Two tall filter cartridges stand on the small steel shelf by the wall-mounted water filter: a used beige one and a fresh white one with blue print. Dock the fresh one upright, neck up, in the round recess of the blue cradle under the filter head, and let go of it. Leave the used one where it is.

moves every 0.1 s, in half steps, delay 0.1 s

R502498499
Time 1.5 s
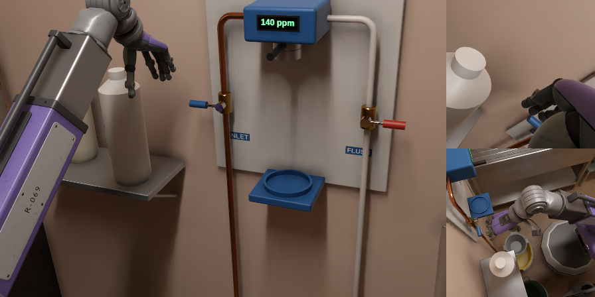C526 R450590528500600500540500592093t515490622i521603619m504605623r487605619l472601598e434556484

Rt500498500i500502499
Rt500491498i500510495m500506497r500503499l500501500
R500500497t500482493i500518489m500516491r500511494l499506496
Rt500478486i500521485m500522485r500518489l498513490
Rt499482487i500517485m500520484r500524482l497519483
Ri500510490r500517485l497516482
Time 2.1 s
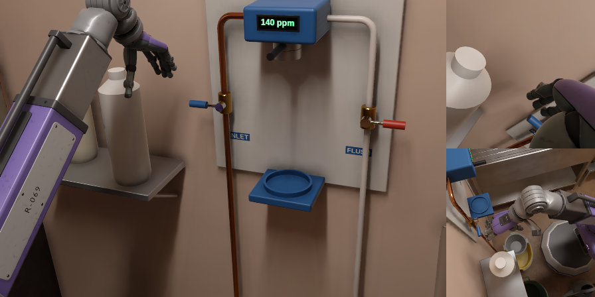C526 R450590528500600500540500592093t515473616i521620609m504620615r487616614l471608594e434556484

Rt500496495m500506494
hold
Rt501499498i500500499
R498492504504504502500
R492484512511508504500
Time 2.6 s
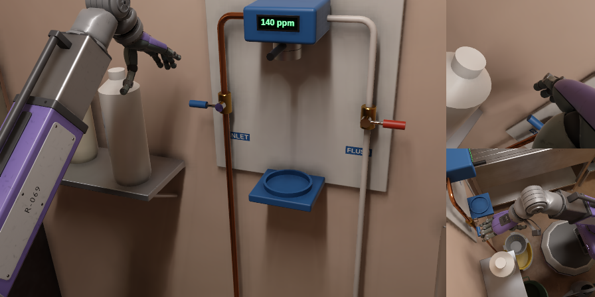C526 R450590528500600500540500592093t515463606i521630599m504632603r487633599l468624577e434556484

R484474522520514504500
R477466531529520506500
R472462532534524508500
R471464531535526509500
R471466528535524509500
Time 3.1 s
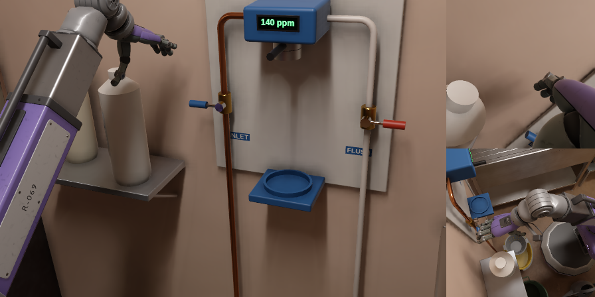C526 R446584535497598517552487584093t515463605i521630599m504633603r487633599l468624577e429555483

R471470525535524509500
R472472522536526508500
R473474518536526508500
R474476515534526508500
R472478514535524509500
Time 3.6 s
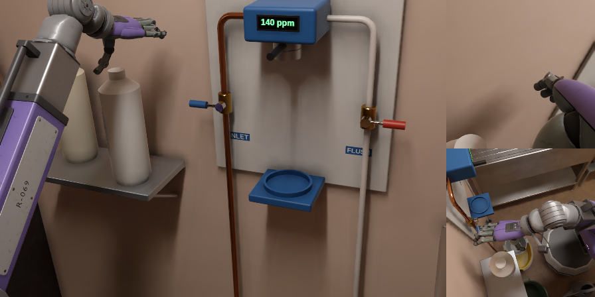C526 R439576542497589545570469565093t515463605i521630599m504633603r487633599l468624577e418558481

R472480511535524509500
R474484507536524508500
R474486504534526508500
R473488503534526508500
R473490500535526509500
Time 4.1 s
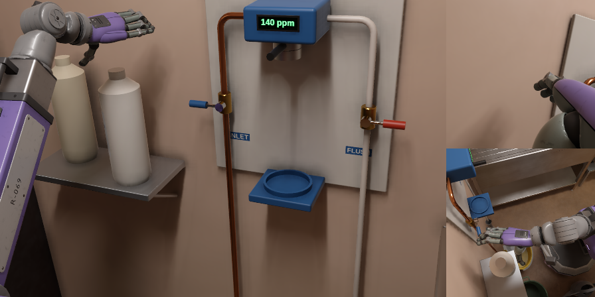C526 R433571546503573569583460538093t515463605i521630599m504633603r487633599l468624577e406565480

R473492497536526508500
R475494496535524509500
R475496496535524509500
R475496493535524509500
R475498490535526509500
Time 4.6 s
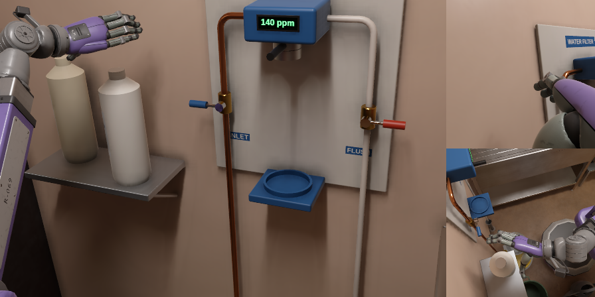C526 R427569546515551584591459508093t515463605i521630599m504633603r487633599l468624577e394573480

R478502487535526509500
R478504484535526509500
R478506484534526508500
R480506483534524508500
R483510480535524509500
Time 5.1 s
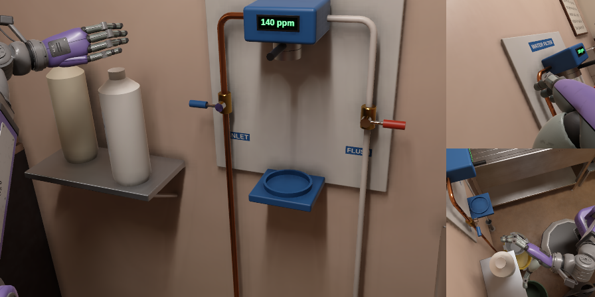C526 R421569543532527591592468477093t515463605i521630599m504633603r487633599l468624577e382581482

R483512478535526509500
R485514476535526509500
R488516474534526508500
R491520471534524508500
R493524471532524509500
